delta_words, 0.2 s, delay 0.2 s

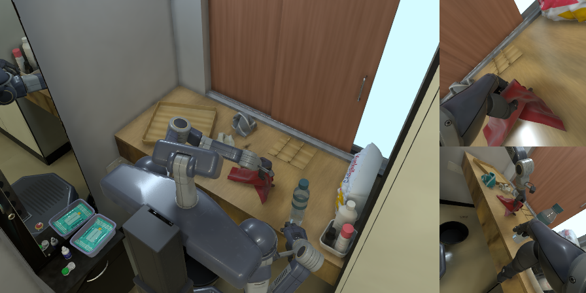R 233 1303 758, -3 98 21, -11 -21 97, 96, tips 15 -12 123, 21 105 125, 4 106 125, -13 107 122, -28 104 102. L 180 1374 1138, 0 100 0, -64 0 -77, 0, tips 16 -44 121, 21 -58 124, 4 -60 124, -13 -64 121, -28 -59 109. Base. Camera 2235, -1 72 70, 100 1 0

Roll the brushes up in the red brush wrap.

Rt500500500i500501500m500500500r500500500l500500500 L right 4 down 12 near 4t500498499i500502500m500500500r500500500l500500500 B500500500
